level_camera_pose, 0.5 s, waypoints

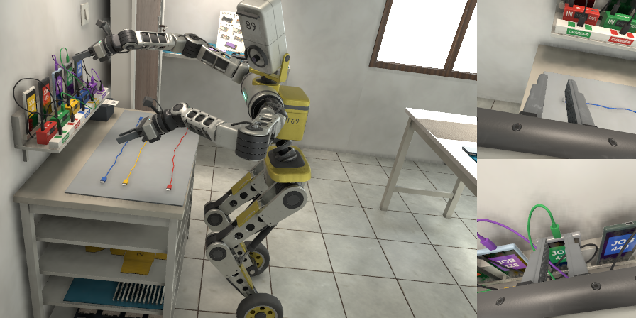R -557 450 1601, -90 43 -1, -2 -2 100, 22. L -295 584 1221, -88 48 -2, 1 7 100, 26. Base. Camera 792, 6 45 89, 99 -13 0
R361612650410543499498498600022 L426646555412548498501507600026 B500500500

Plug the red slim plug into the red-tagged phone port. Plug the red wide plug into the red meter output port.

R390614665426567492470477593022 L437655560430571505535529589026
